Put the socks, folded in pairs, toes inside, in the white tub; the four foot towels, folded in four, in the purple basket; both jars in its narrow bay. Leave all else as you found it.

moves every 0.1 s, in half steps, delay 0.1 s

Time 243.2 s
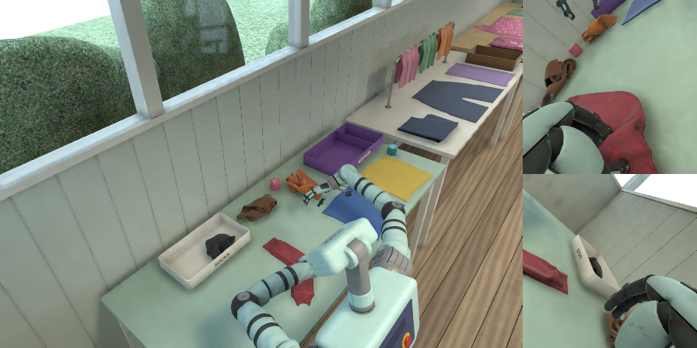C536 R545787580460591490411459479053t513506604i518572605m504572605e616759529 L528813503499600504522505403019t514473602i517443604m504440604e474763433

Lt499510502i500495501m500497501
Lt499513502i500493501m500495501
Lt499513501i500493500
R499500498 Lt500513501i501494500m500496500
Lt500512501i501496500m500497500
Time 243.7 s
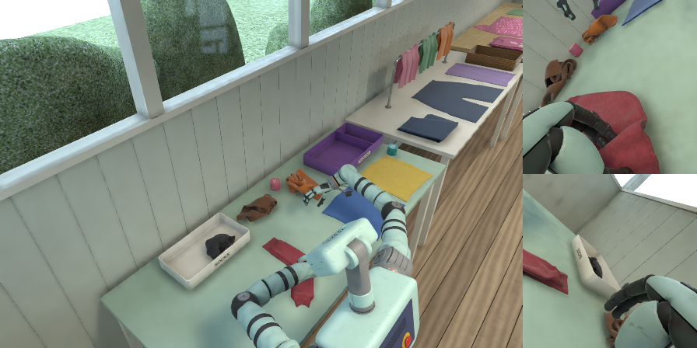C536 R545787580460591490411459479053t513506604i518572605m504572605e616759529 L528812503499600504522504403033t512481604i517436605m504435605e474763433

Lt500510501i500499500
Lt500503500i500503500m500502500
Lt501493500i500504500
Lt501484498i500508499m500505499
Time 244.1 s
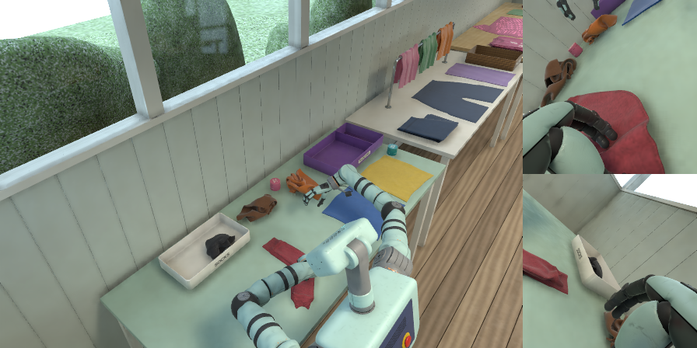C536 R545787580460591490411459479053t513506604i518572605m504572605e616759529 L528812503499600504522504403039t512487604i518435605m504434605e474763433

Lt502479496i499511498m500505499
L498506499t502481495i499511498m500506499
Lt501487496i500509498m500506499
Lt500497500i500504500m500504500
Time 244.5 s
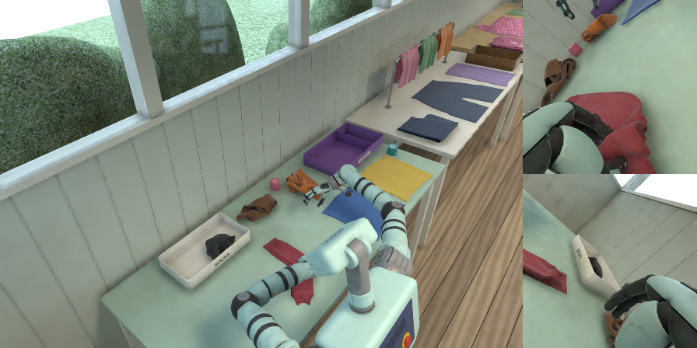C536 R545787581460591490411459479053t513506604i518572605m504572605e616759529 L528813503499600504522504403012t514467601i517445604m504441604e474763433

Lt499503502i500500501
hold
Lt500503501
Lt500498500i500503499m500503500
